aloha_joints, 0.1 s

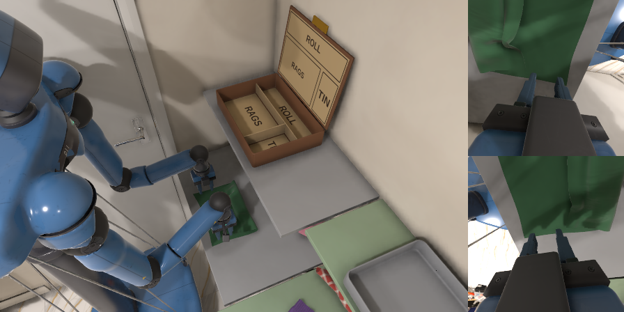R joints -22 3 103 1 -107 -68, 423 -74 44, -2 1 -100, 100 1 -2, 40. L joints -9 0 107 1 -107 -82, 422 159 42, -1 -2 -100, -100 1 1, 40. Torso joints 670. Base. Camera 303 -669 1196, 20 63 -75, 93 -36 -5
[-0.150, -0.008, 1.867, 0.020, -1.868, -1.427, 0.42, -0.381, 0.060, 1.793, 0.015, -1.865, -1.192, 0.42, 0.670, 0.000, 0.000, 0.000]

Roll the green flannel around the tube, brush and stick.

[-0.150, -0.022, 1.895, 0.018, -1.872, -1.427, 0.42, -0.386, 0.043, 1.825, 0.010, -1.868, -1.189, 0.42, 0.670, 0.000, 0.000, 0.000]
